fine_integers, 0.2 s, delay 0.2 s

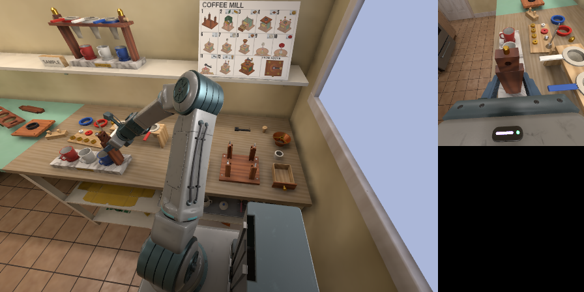R 475 -381 1011, 79 1 -61, -1 -100 -2, 49. Base. Head -83 46. Camera -68 71 1533, 9 -69 -72, -99 -12 0
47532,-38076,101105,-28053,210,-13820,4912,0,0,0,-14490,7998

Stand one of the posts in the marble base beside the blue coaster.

47745,-38154,99277,-28190,135,-13524,3926,1,0,-1,-14481,7995
